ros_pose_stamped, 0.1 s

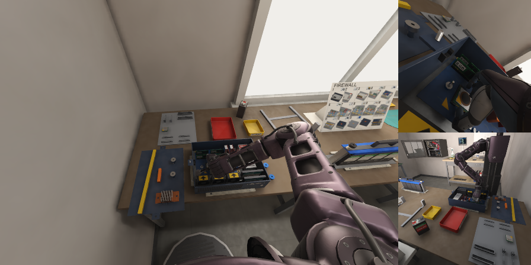R 453 -142 17, 1 0 -100, 99 -13 1, 29, tips 13 10 91, 13 68 91, 5 37 62, -8 34 56, -18 33 50. Base. Head -12 48. Camera 128 -19 662, 65 -14 -74, -21 -98 0
pose: {position: {x: 0.4531, y: -0.1418, z: 0.0168}, orientation: {x: 0.751, y: 0.660, z: 0.001, w: 0.003}}
gripper: {position: 0.0294}
thumb: {thumb_x: 0.0131, thumb_y: 0.0102, thumb_z: 0.0910}
index: {index_x: 0.0131, index_y: 0.0680, index_z: 0.0915}
middle: {middle_x: 0.0052, middle_y: 0.0366, middle_z: 0.0624}
ring: {ring_x: -0.0079, ring_y: 0.0339, ring_z: 0.0557}
little: {little_x: -0.0178, little_y: 0.0333, little_z: 0.0501}
base: {forward: 0.0000, left: 0.0000, turn_left: 0.000}
head: {pan: -0.211, tilt: 0.837}

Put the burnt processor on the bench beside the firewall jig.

pose: {position: {x: 0.4536, y: -0.1426, z: 0.0154}, orientation: {x: 0.752, y: 0.660, z: 0.000, w: 0.002}}
gripper: {position: 0.0293}
thumb: {thumb_x: 0.0130, thumb_y: 0.0107, thumb_z: 0.0912}
index: {index_x: 0.0132, index_y: 0.0678, index_z: 0.0916}
middle: {middle_x: 0.0051, middle_y: 0.0367, middle_z: 0.0619}
ring: {ring_x: -0.0079, ring_y: 0.0339, ring_z: 0.0559}
little: {little_x: -0.0177, little_y: 0.0331, little_z: 0.0495}
base: {forward: 0.0001, left: -0.0002, turn_left: 0.000}
